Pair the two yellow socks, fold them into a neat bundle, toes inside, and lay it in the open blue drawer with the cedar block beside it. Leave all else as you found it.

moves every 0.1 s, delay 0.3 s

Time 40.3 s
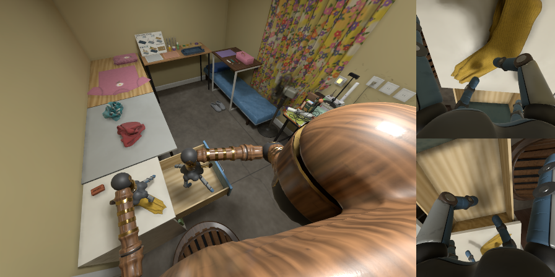C552 R476714336500600499446500416054t500463679i640500663m500537679r354500657e580643342 L400725309500600500402500522054t500537679i646500657m500463679r358500661e437675213

L496516495
L498514496
L499511498r499500499
L500509498
L500509499
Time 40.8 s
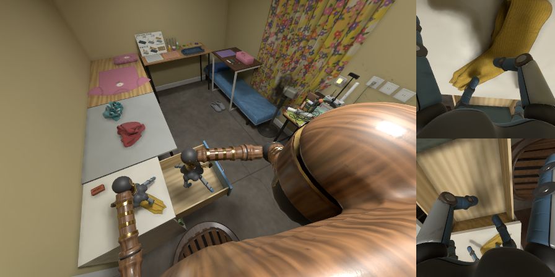C552 R476714336500600500446500416054t500463679i640500663m500537679r354500657e580643342 L399732307500600500402500522054t500537679i646500657m500463679r354500658e437675211

L500505499
Lt500498500m500503500
L499501499t500496500m500504500
L498501500
R500499499 L497501500t500496500m500504500
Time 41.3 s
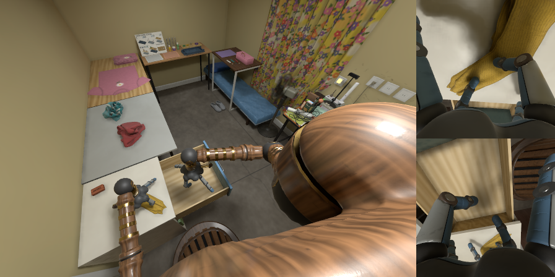C552 R476714336500600500446500416054t500463679i640500663m500537679r354500657e580643342 L398736307500600500402500522054t500537678i646500657m500464679r354500657e436675210

L497501500t500496500m500504500
L497501500t500497501m500504501
Lt500497501m500504501
L498501499t500496501m500504501
L497501499t500496500m500505500
